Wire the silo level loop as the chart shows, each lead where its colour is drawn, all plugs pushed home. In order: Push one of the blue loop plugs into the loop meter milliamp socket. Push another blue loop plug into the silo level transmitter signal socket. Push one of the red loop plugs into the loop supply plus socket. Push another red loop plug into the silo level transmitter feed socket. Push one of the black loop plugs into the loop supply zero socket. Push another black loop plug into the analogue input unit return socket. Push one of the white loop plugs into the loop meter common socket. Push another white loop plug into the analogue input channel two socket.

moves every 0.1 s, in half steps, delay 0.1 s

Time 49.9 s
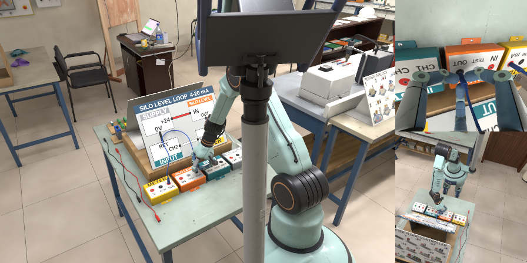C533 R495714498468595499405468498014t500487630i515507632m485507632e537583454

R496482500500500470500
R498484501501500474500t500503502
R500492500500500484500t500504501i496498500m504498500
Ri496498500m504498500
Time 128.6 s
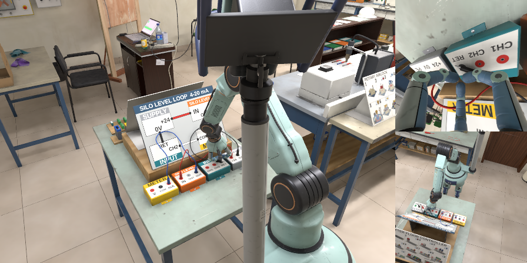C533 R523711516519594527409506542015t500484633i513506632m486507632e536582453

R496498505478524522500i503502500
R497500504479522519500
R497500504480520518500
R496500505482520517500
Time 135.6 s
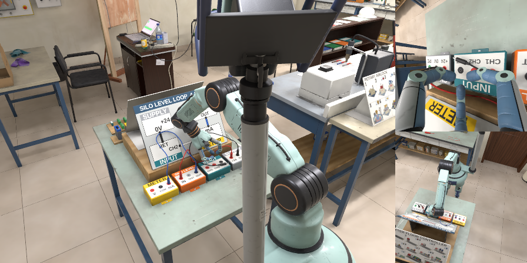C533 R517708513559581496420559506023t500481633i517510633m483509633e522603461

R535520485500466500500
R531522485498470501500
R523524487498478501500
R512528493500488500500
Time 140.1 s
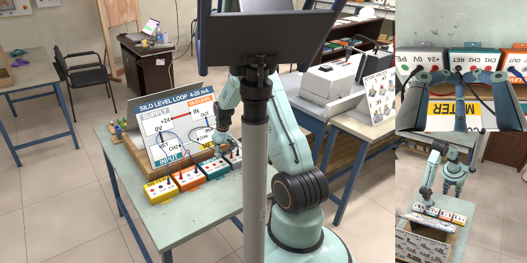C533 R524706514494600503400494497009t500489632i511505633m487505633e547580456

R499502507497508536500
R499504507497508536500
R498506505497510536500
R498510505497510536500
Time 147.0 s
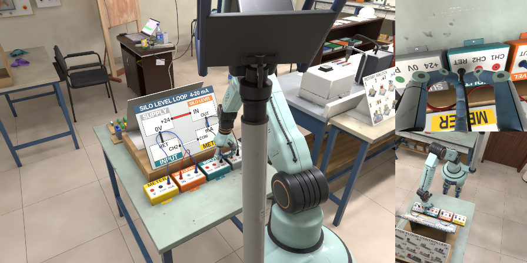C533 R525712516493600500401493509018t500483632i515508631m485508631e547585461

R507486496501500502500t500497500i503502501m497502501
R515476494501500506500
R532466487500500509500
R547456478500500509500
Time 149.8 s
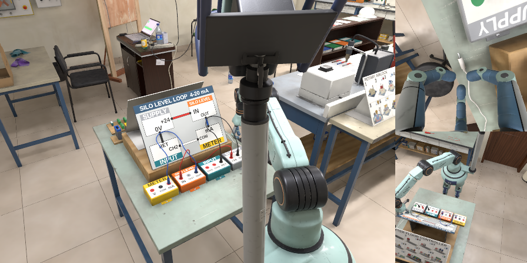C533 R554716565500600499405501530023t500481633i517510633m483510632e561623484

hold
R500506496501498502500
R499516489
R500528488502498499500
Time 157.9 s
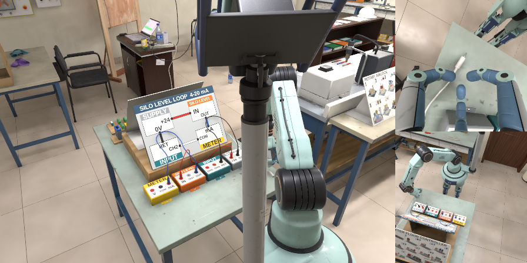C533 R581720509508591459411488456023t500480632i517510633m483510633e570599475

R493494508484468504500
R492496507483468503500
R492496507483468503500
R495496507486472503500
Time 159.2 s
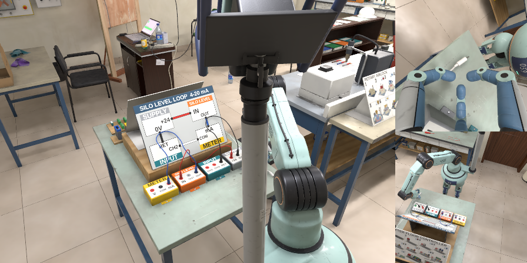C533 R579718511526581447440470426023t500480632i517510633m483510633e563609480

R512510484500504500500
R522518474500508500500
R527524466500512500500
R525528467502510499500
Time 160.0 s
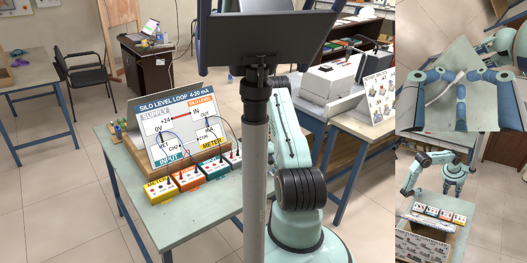C533 R585726503521581445433471432023t500480632i517510633m483510633e568610481

R500510500
R500508500
hold
Rt500504501i496497500m504497500
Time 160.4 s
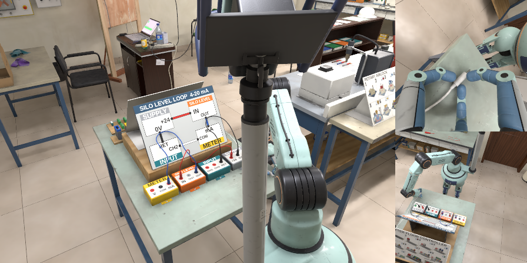C533 R586729503521581445433471432023t500481632i517510633m484510633e568611481

hold
Rt500504501i496498500
Rt500504501i495498500m504496500
Rt500504500i495498500m504496500
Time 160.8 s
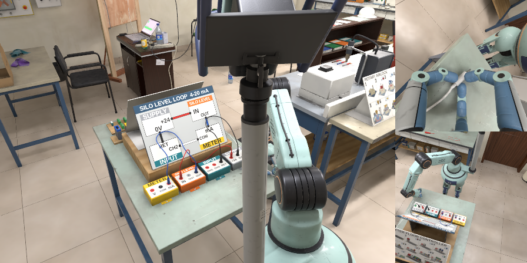C533 R586729503521581446433472431014t500485632i513507633m488509632e568611481

Rt500504500
Rt500499500i496497500m499499500
R499504498498500501500t500502498i498498498m502497497
Rt500504497i495497496m505495495
Ri496498497m505496496
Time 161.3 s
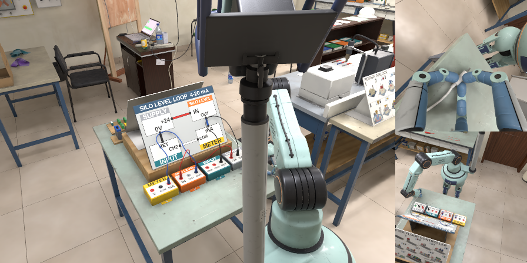C533 R585729503521581445433471432010t500486633i510506633m489508633e568611481

R500500500
R499490498t500505497m506495495
R501474497
R500454500t500504497i500500501m505495496
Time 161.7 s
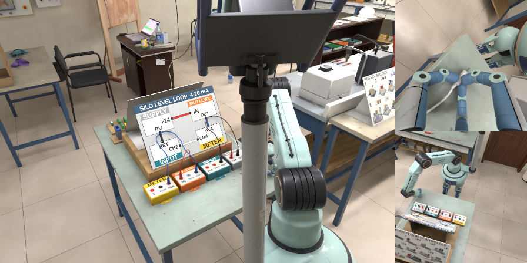C533 R585728503521581445433471432007t500487633i507504630m489508633e568611481

R500450500m504494496
R501458502i501501501
R500474500
R500490500
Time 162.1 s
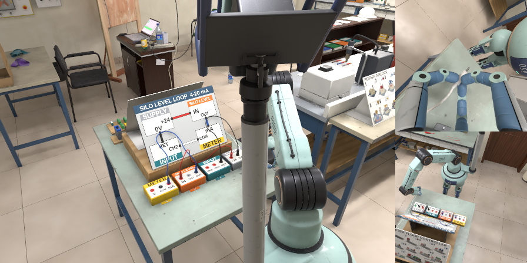C533 R586718503521581446433471431008t500487633i508504631m490508633e568604478

hold
hold
hold
R503488494
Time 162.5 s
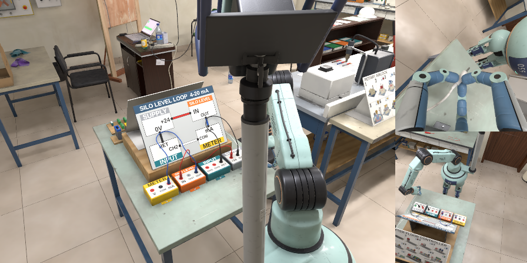C533 R585718503521581445433471432008t500487633i508505631m490508633e568603477

R508474486
R515450473501502502500
R521428463501502502500i500500501m504493495
R522412458503502501500
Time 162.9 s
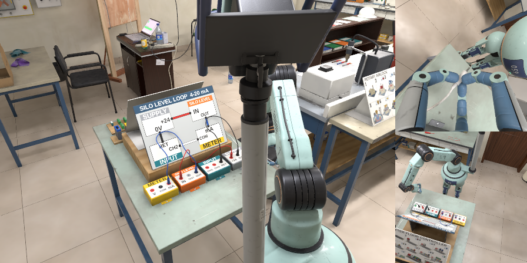C533 R587712500520581445433471432008t500487633i508505631m490508633e569597474

R523406455t500505496m505492495
R520404454500502500500t500506496i499500500m506492494
R518402458498504501500
R514398460
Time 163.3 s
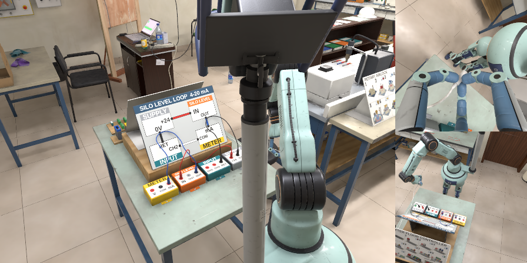C533 R593689489519583447432472432008t500487633i508505632m489508633e571580461

R509398463497502499500
R504396466497502499500
R501398469496504500500
R500396470495504498500
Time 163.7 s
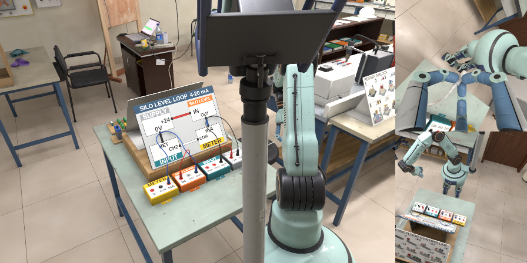C533 R594669482518583447431472433008t500487633i508505632m489508633e571568445

R497398470
R491398468496504500500
R484402468496506500500
R471406464497508499500
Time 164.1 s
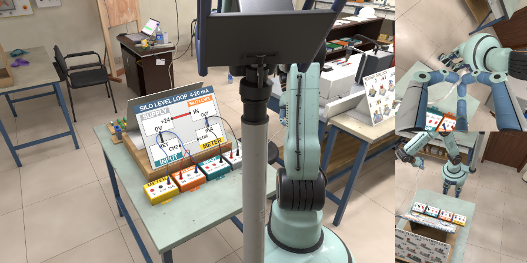C533 R593644474516581444429471436008t500487633i508505632m489508633e569560431

R457416455497512499500
R440432451497516499500
R427446447498518501500
R417462446500518500500
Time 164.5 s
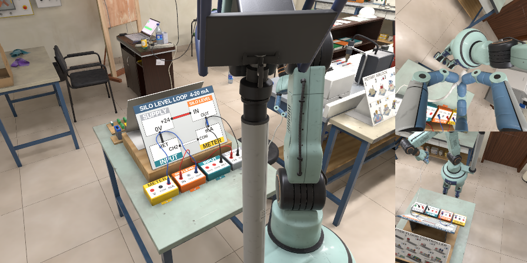C533 R582627464512581443423471443008t500487633i508505632m489508633e566555417

R410474445503520501500
R408484446503522501500
R409490448503524501500
R407500449504526503500
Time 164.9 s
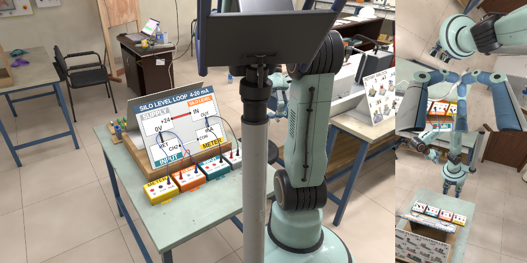C533 R562621451504583444415473455008t500487633i508505632m489508633e565553403

R404508451505528502500
R403518454507530501500
R406526459509530500500
R404536467511528499500
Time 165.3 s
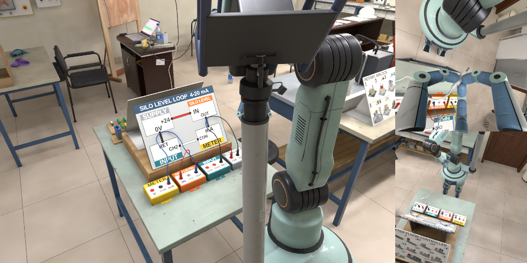C533 R541624441493585449407475471008t500487633i508505632m489508633e568553392

R405542478513528499500
R406550491519524496500
R408558503522520494500
R408564515526518493500
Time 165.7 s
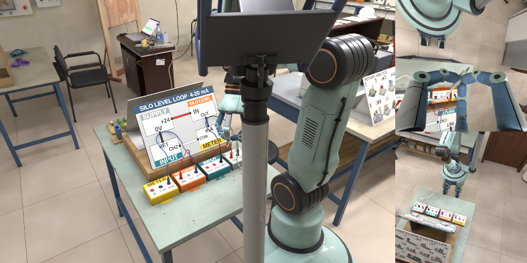C533 R521634437488591461403481485008t500487633i508505632m489508633e573553390

R413566526529516491500
R417568533531512490500
R418570537530510488500
R419572539530510488500i500499500
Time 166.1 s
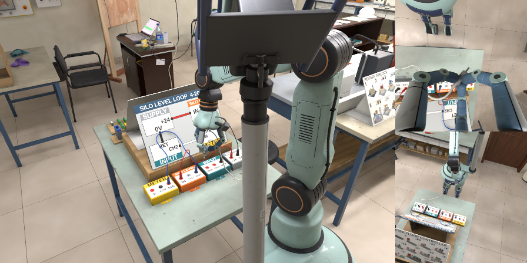C533 R505646442493597479401491492008t500487633i508505632m489508633e568553400

R417572540533510489500
R419572539533508489500
R419572539531508490500
R417572540530508488500
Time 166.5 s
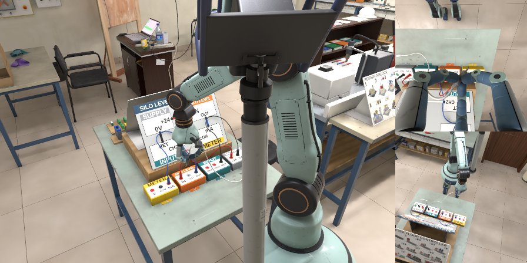C533 R485664452504600503400504499008t500487633i508505631m490508633e551556412

R419572539532508487500
R423574539532508487500
R427576538531508490500
R436574541529508491500
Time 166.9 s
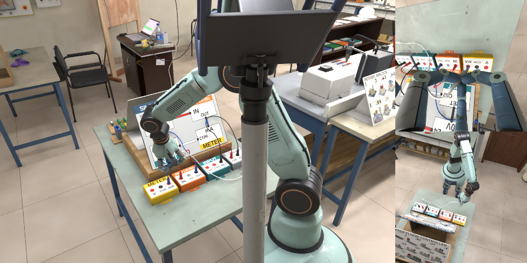C533 R471677460514597521401513506008t500487633i509505631m490508633e529566420

R446574542528506489500
R454576544528506489500
R463576544526506490500
R473574534521504493500
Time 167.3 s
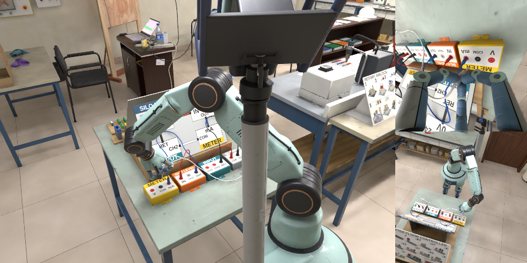C533 R460693469524589539403520515008t500487633i509505631m490508633e509582424

R481568524516502496500
R491552512
R497538504
R500520500i500500501m505493495
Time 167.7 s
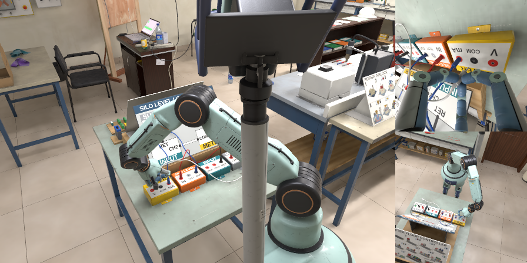C533 R456707475529583547405522520008t500487633i509505631m490508633e499595426

R499508498500500500500t500504497m504494496
hold
hold
hold
R499504498501500502500
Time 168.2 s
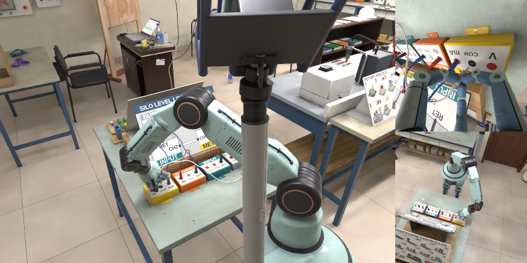C533 R456709475529583547405522520008t500486633i509505632m490508633e498597427

R498508497504500503500
R497512495504500503500
R499512494504500503500
R499508498
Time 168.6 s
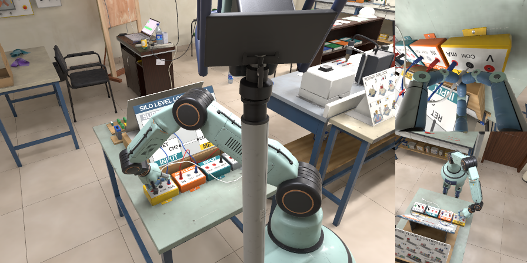C533 R455711474528582549404520521008t500486633i509505632m490508633e497597426

R500506500
R500506504
R499508507
R499508503498500501500
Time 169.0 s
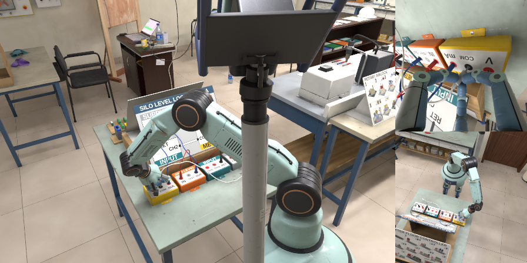C533 R455712475527582550404519521008t500486633i509505632m490508633e497598426

R499506498
R501504497498500501500
Rt500506497i499500500m505493495
Rt500506496i499499499m506493495
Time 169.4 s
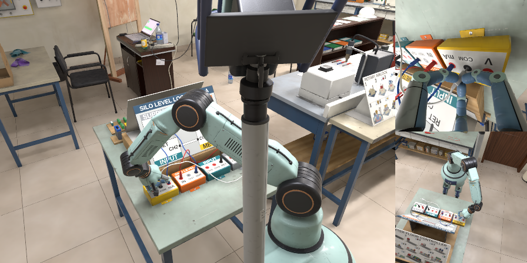C533 R455713475527583549404519520009t500486633i509505632m489507633e496599427

Ri498499499
Rt500507496
R499504498497500502500m506492494
R497506495496500505500
R494508494492500507500m507492494
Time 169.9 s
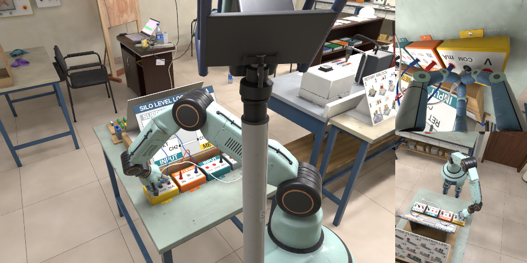C533 R455713474526584548404519520008t500486633i508505632m489507633e497598427

R494508494491500508500t500507495
R497508495487500510500t500507496i496498496m507494495
R499510498487500510500
R500510500490500506500t500506497i498499498m506495496
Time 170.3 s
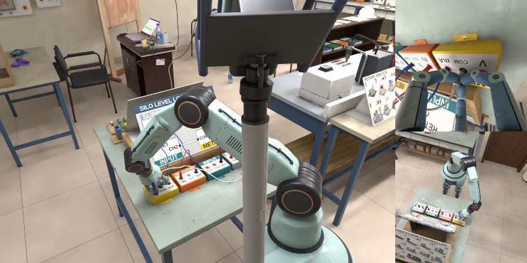C533 R454714473521589541403514519006t500486633i506504630m489507633e498597428

Rt500507496i500499500m506493495
R498508501m507493494
hold
R500506500
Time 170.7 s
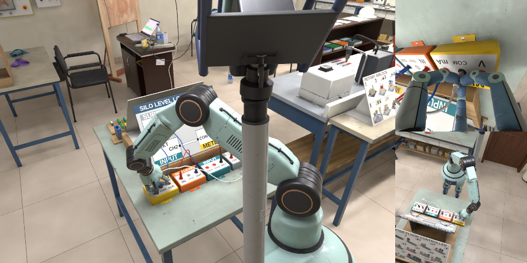C533 R454715473519590539403513519006t500486633i506503630m489507632e499596429

hold
Rt500505497m505495496
R500504500498500501500t500502499m502498499
R500502500495500503500t500499500i501501500m499500500
R500500500493500504500t500497500i503502500m497502500
